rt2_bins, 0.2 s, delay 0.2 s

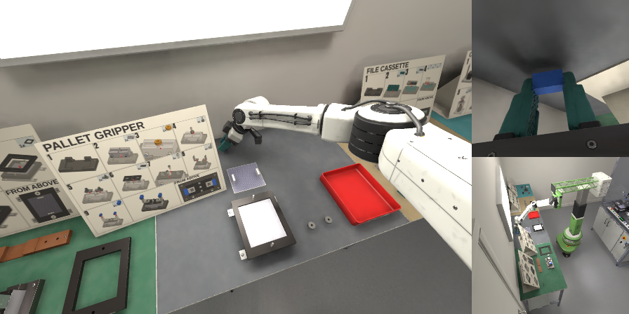R 1007 29 31, 27 47 -84, -86 50 0, 30. Base. Head -22 50. Camera 514 167 568, 59 -23 -77, -37 -93 0

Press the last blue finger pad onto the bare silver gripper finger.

0 106 119 148 128 127 140 255 128 128 128 128 128
